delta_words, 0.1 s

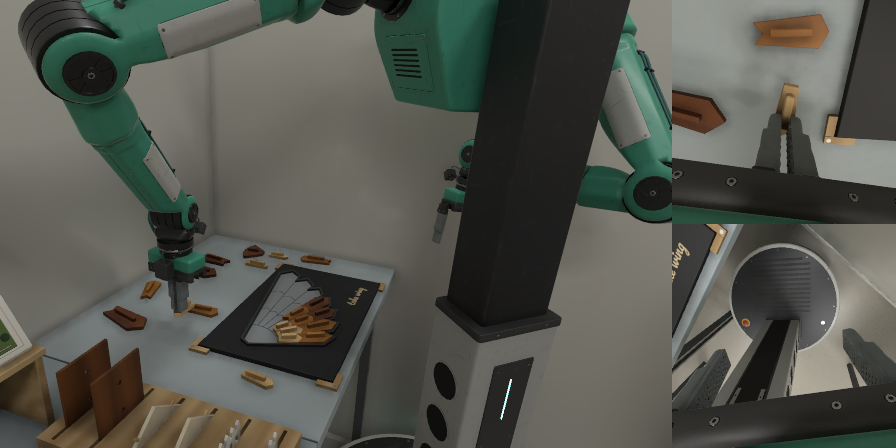R 321 382 996, -13 99 -8, 86 16 48, 110. L -300 495 801, -1 100 0, 91 0 -41, 7. Base. Camera 561, 2 34 94, 100 -7 0

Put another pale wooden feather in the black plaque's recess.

R right 0 L right 24 up 7 away 3 ccw 19 close 2 B500500500
